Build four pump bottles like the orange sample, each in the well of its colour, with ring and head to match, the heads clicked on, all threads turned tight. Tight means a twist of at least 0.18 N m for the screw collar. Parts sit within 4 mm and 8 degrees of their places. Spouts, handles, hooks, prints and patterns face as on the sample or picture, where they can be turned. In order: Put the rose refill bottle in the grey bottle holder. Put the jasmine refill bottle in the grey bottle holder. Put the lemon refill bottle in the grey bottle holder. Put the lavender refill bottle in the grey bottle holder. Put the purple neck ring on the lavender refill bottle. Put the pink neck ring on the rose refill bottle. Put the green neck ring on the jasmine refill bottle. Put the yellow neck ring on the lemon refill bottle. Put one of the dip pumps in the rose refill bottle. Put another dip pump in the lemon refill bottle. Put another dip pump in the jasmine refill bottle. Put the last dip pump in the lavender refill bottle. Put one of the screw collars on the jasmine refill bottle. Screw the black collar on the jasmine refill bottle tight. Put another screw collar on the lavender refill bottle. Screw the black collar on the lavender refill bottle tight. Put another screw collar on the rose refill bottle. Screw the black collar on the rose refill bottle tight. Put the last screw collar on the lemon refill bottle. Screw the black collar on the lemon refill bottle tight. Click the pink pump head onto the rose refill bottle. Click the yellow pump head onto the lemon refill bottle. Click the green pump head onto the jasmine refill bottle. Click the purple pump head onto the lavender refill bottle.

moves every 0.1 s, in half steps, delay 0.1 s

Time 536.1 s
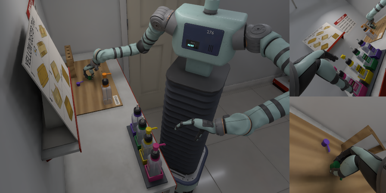C541 R411712544499600500404500528017t513524604i518553606m503552605e503665567 L545664383446584507582554484081t513510603i518415605m504411605e649607393

R515496492500534500500
R515496492502534499500
R516498494502536499500
R518498493500532500500
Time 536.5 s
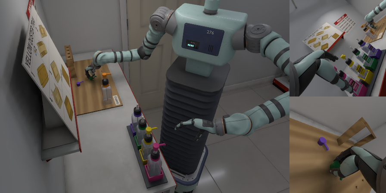C541 R414712542500600500415500553017t513524604i518553606m503552605e504671557 L545664383446584507582554484081t513510603i518415605m504411605e649607393

R515498492500526500500
R515500492500520500500
R514502495501514502500
R513502497
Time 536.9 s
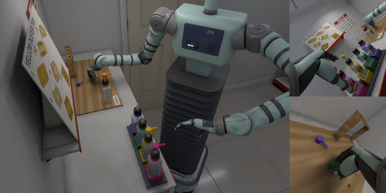C541 R417713540499600500427500568017t513524604i518553606m503552605e506675548 L545664383446584507582554484081t513510603i518415605m504411605e649607393

R513506497502502499500
R510506496e504500502
hold
hold
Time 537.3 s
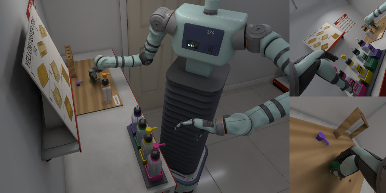C541 R419714539500600501428499570017t513524604i518553606m503552605e507675547 L546664383446584507582554484081t513510603i518415605m504411605e649607393

hold
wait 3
R501498504
Rm500497499
hold
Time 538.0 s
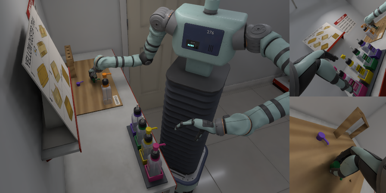C541 R419714540500600501428499569017t513524604i518553606m503552605e507675547 L545664383446584507582554484081t513510603i518415605m504411605e649607393

R501496502498502501500
hold
R501496502500500500500t501508498i500494498m500498500
Rt500503500i500498500m500499500
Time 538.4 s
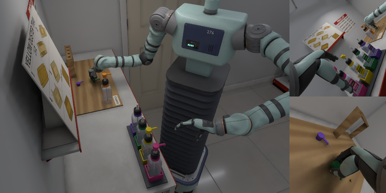C541 R419714540499600500429499570017t513524604i518553606m503553605e507675547 L545664383446584507582554484081t513510603i518415605m504411605e649607393

Rt500499500i500501500m500501500
Rt500499500i500501500
Rt500498500i500502500m500502500
Rt500498500i500502500m500503500
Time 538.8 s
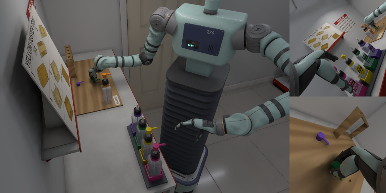C541 R419714540500600500428499570020t513521605i518554606m503554605e507675547 L545664383446584507582554484081t513510603i518415605m504411605e649607393

Rt500495500i500507500m500507500
Rt500494500i500508500m500508500
Rt500496500
hold
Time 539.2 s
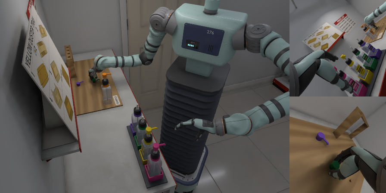C541 R419714540500600500428499570032t513517605i518561606m503561606e507675547 L545664383446584507582554484081t513510603i518415605m504411605e649607393

hold
Ri500500499
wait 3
R503486500500494500500t500498500i500502501m501502500
R503474500500488500500t500492500i500508501m501508500
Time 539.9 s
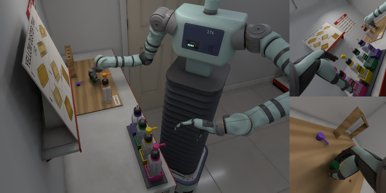C541 R419714539500600500428499569035t513516605i518563605m503563606e507675547 L545664383446584507582554484081t513510603i518415605m504411605e649607393

R503478503500478500500t500489500i500510500m500511500
R501488502500470500500
R501490502498466501500
R501492502497464500500
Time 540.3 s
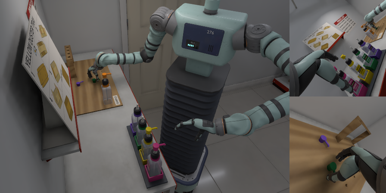C541 R420710539500600501416499555054t513506605i518572605m503573606e509674553 L546664383446584507582554484081t513510603i518415605m504411605e649607393

R501492502499464498500
R501492502500466500500e499474551
R501490502500466500500
R501490502497464500500
